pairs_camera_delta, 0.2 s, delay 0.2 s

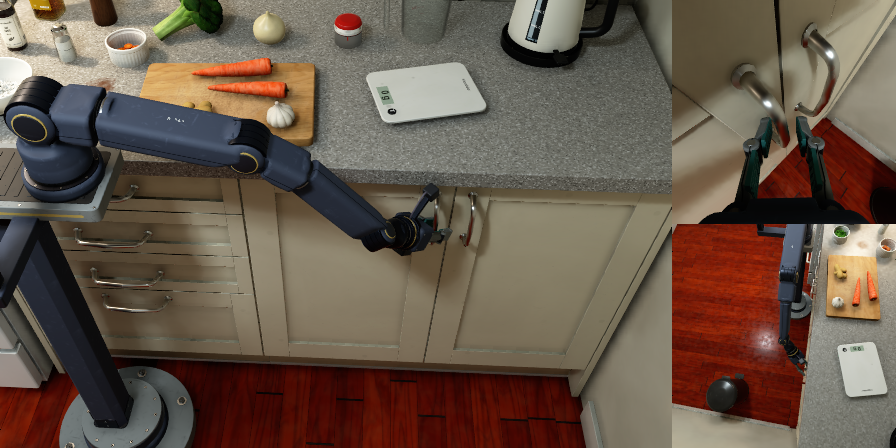R 209 10 1416, 59 -4 81, 70 53 -48, 31. Camera 1278, 0 -67 -74

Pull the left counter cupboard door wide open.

position x=+0 y=+0 z=+0 grip=-31
